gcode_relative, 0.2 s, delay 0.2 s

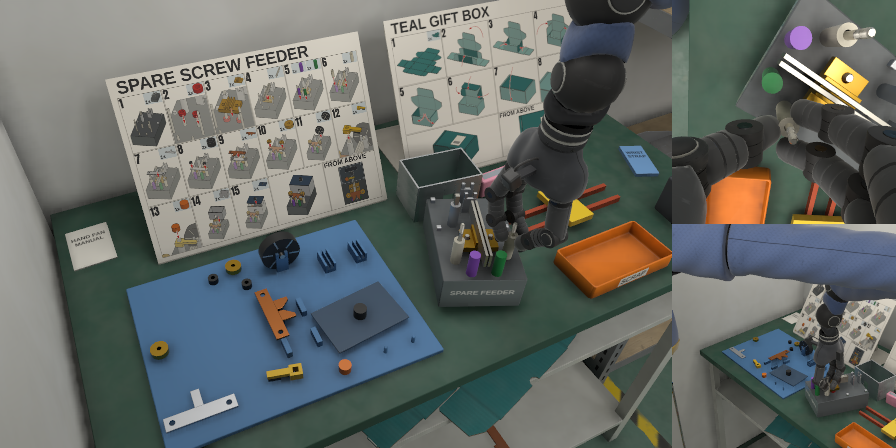R 532 -428 124, 10 1 -99, 97 -22 10, 0, tips 0 -14 176, 15 14 178, -15 5 176. Base. Camera 268 198 734, 52 -51 -69, -69 -72 0

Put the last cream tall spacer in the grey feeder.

G91 G1 X-0.2 Y0.1 Z-2.1 A0.0 B0.0 C0.0 S0.0
